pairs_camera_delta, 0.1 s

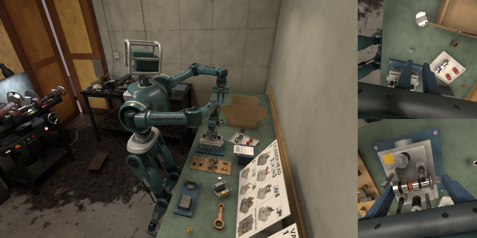R 224 97 1348, 5 86 51, 28 -50 82, 93. L 295 -125 1427, 6 86 50, 96 9 -27, 20. Base. Camera 882, -6 -86 -51

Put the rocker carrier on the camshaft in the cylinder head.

R: position x=+0 y=-5 z=-3 rotation rx=+0.0 ry=+0.0 rz=-0.1 | L: position x=+0 y=+0 z=+0 | base forward=+0 left=+0 turn_left=+0.0
